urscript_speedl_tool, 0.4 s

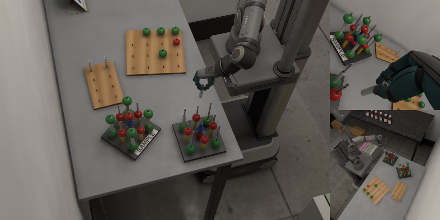R 147 1246 895, -5 100 -2, -96 -5 27, 4, tips 13 31 104, 17 46 105, 3 49 105. Base. Camera 1484, 1 84 54, 100 -1 0

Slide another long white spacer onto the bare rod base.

speedl(in_tool([0.016, -0.062, 0.004, 0.00, 0.01, -0.01]), a=5)
rq_move(255)
set_thumb([0.000, 0.000, 0.000])
set_index([0.000, 0.000, 0.000])
set_middle([0.000, 0.000, 0.000])
set_base([0.000, 0.000, 0.000])
